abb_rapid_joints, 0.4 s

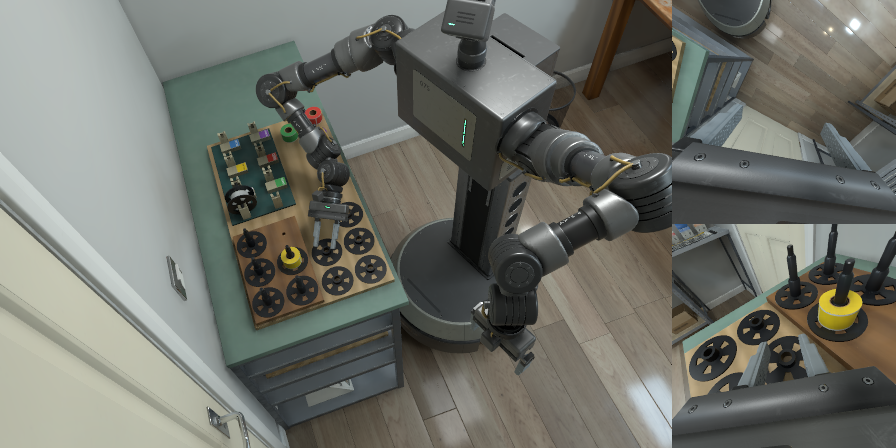R joints 63 40 -123 119 32 -41 -121, 487 -98 64, 66 56 -50, 65 -76 1, 41. L joints -21 135 14 107 -63 36 130, 438 490 366, 0 0 -100, 0 100 0, 110. Torso joints 793. Base. Camera 834 691 1500, -24 -48 -84, -79 60 -12
T_ROB_R: MoveAbsJ [62.9,40.1,-122.8,118.8,31.8,-40.8,-120.8], vmax, fine, tool0;
T_ROB_R: g_MoveTo 40.9;
T_ROB_L: MoveAbsJ [-20.7,135.1,14.2,106.7,-63.3,35.7,129.6], vmax, fine, tool0;
T_ROB_L: g_MoveTo 110.0;
Set_torso [793.3];
Set_base [0.0,0.0,0.0];

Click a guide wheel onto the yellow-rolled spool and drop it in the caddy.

T_ROB_R: MoveAbsJ [60.0,38.7,-122.7,114.7,32.9,-38.2,-120.7], vmax, fine, tool0;
